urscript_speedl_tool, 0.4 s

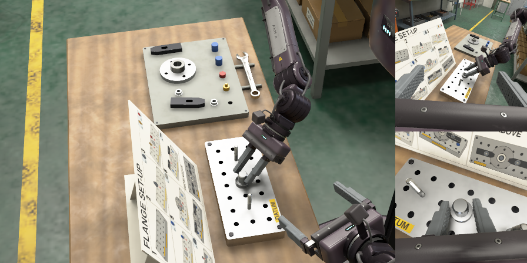R 73 1165 1001, -58 68 -45, -60 0 80, 34. L 171 868 667, -46 28 84, 85 -13 51, 110. Base. Camera 1208, -3 71 70, 100 4 0

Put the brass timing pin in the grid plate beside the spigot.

speedl(in_tool([0.023, 0.001, -0.022, 0.00, 0.00, 0.00]), a=5) # right
rq_move(176) # right
speedl(in_tool([0.000, 0.000, 0.000, 0.00, 0.00, 0.00]), a=5) # left
rq_move(0) # left
set_base([0.000, 0.000, 0.000])
